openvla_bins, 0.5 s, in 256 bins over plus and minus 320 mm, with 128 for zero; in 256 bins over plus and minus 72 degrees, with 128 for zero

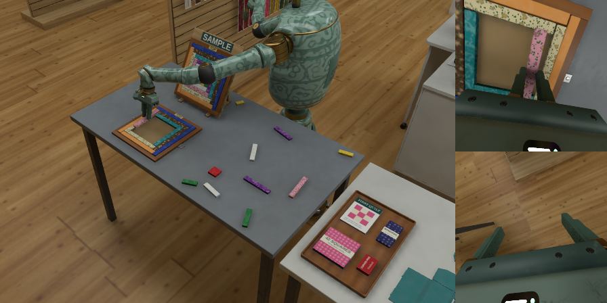R 151 -841 2661, -22 48 85, 78 -44 45, 110. L -383 -170 2038, -12 83 54, -78 -42 47, 20. Base. Camera 1313, 0 -74 -67

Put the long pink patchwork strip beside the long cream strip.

128 128 128 128 128 128 255 125 130 134 127 129 129 26 128 128 128
